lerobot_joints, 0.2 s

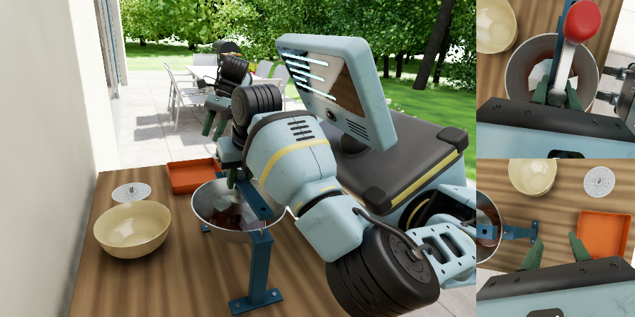R joints 135 57 -51 117 100 -110 -135, 461 -268 248, 38 14 -91, 32 -95 -2, 50. L joints 140 17 -66 93 -71 98 -7, 465 -8 230, 0 -34 -94, -100 0 0, 28. Torso joints 253. Base. Camera 660 491 544, -32 -84 -43, -94 34 4
{"right_j1.pos": 135.4, "right_j2.pos": 56.5, "right_j3.pos": -51.1, "right_j4.pos": 117.3, "right_j5.pos": 100.4, "right_j6.pos": -110.4, "right_j7.pos": -135.4, "right_grip.pos": 45, "left_j1.pos": 140.1, "left_j2.pos": 17.4, "left_j3.pos": -65.5, "left_j4.pos": 93.4, "left_j5.pos": -70.7, "left_j6.pos": 97.5, "left_j7.pos": -6.5, "left_grip.pos": 25, "t1.pos": 253.4, "forward.pos": 0.0, "left.pos": 0.0, "turn_left.pos": 0.0}

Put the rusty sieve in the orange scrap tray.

{"right_j1.pos": 135.4, "right_j2.pos": 56.5, "right_j3.pos": -51.1, "right_j4.pos": 117.3, "right_j5.pos": 100.4, "right_j6.pos": -110.4, "right_j7.pos": -135.4, "right_grip.pos": 45, "left_j1.pos": 144.6, "left_j2.pos": 15.7, "left_j3.pos": -64.3, "left_j4.pos": 87.8, "left_j5.pos": -67.8, "left_j6.pos": 100.5, "left_j7.pos": -7.7, "left_grip.pos": 0, "t1.pos": 253.6, "forward.pos": -0.1, "left.pos": 0.0, "turn_left.pos": 0.0}
